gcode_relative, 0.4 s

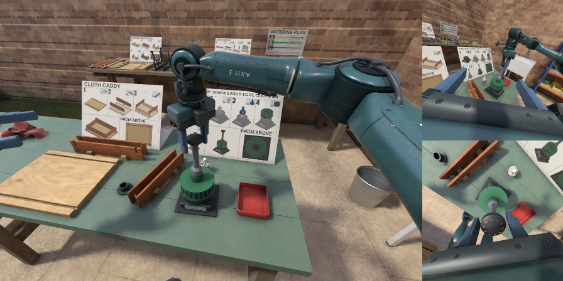R 508 -44 1047, 0 0 -100, 50 -86 0, 56. L 504 316 1142, 28 -96 -7, -96 -29 2, 110. Base. Camera 115 -16 1340, 80 -15 -59, -19 -98 0

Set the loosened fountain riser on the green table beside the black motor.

T1 G91 G1 X0.2 Y0.0 Z0.1 A0.1 B0.0 C-47.8 S56.0
